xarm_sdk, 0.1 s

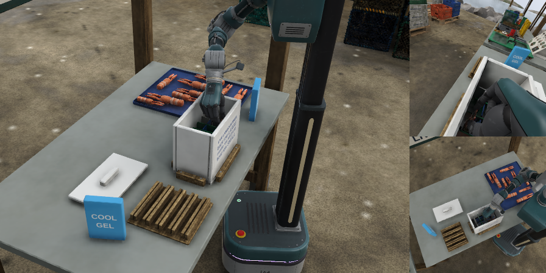R 258 178 178, -30 13 -95, 37 93 1, 10, tips 15 28 124, 15 63 125, 6 43 69, -9 41 61, -22 40 55. Base. Camera 316 1521 1063, 0 -81 -58, -100 -3 4
arm.set_servo_cartesian([258.4, 178.3, 178.4, 179.4, -19.0, 158.3])
arm.set_gripper_position(89)
arm.move_thumb(14.8, 28.0, 124.5)
arm.move_index(15.2, 62.9, 125.4)
arm.move_middle(6.0, 43.3, 69.1)
arm.move_ring(-9.5, 40.5, 61.0)
arm.move_little(-21.6, 40.3, 55.4)
base.move(0.0, 0.0, 0.0)

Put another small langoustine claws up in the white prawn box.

arm.set_servo_cartesian([258.6, 178.0, 156.3, 179.3, -19.0, 158.3])
arm.set_gripper_position(0)
arm.move_thumb(15.1, 33.0, 123.5)
arm.move_index(16.0, 58.7, 124.3)
arm.move_middle(5.9, 43.2, 69.8)
arm.move_ring(-9.5, 40.3, 61.8)
arm.move_little(-21.4, 40.3, 55.4)
base.move(-0.1, 0.0, 0.0)
